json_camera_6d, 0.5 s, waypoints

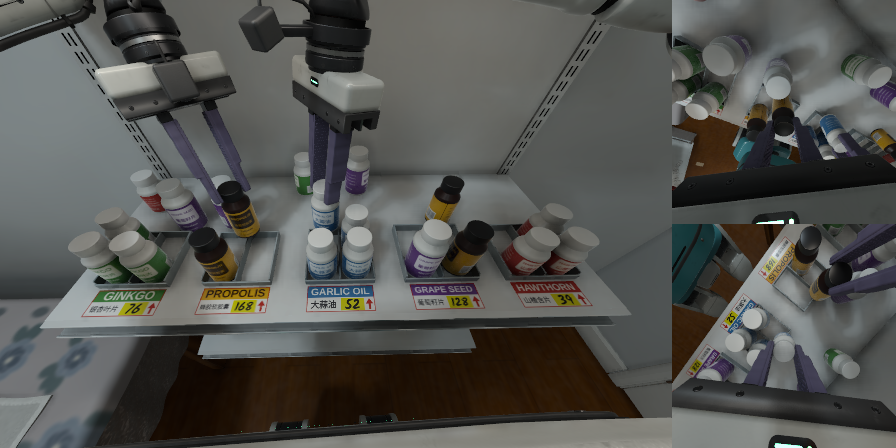R -19 -59 366, -10 71 70, -52 -63 57, 36. L -168 -55 352, 24 82 52, 75 -50 44, 34. Base. Head -3 48. Camera 351, 0 -67 -74
{"right": {"position": [-0.019, -0.059, 0.366], "rotation": [-0.846, 0.309, -0.435, -0.524, -0.635, 0.568], "gripper": 0.036}, "left": {"position": [-0.168, -0.055, 0.352], "rotation": [-0.616, -0.283, 0.735, 0.750, -0.495, 0.438], "gripper": 0.034}, "base": [0.000, 0.000, 0.000], "head": [-0.056, 0.838]}

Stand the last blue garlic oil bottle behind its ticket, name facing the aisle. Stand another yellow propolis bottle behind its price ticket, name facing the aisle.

{"right": {"position": [-0.022, -0.029, 0.354], "rotation": [-0.694, 0.444, -0.567, -0.715, -0.518, 0.469], "gripper": 0.026}, "left": {"position": [-0.194, -0.030, 0.344], "rotation": [-0.292, -0.419, 0.860, 0.949, -0.239, 0.205], "gripper": 0.024}, "base": [0.000, 0.000, 0.000], "head": [-0.058, 0.837]}
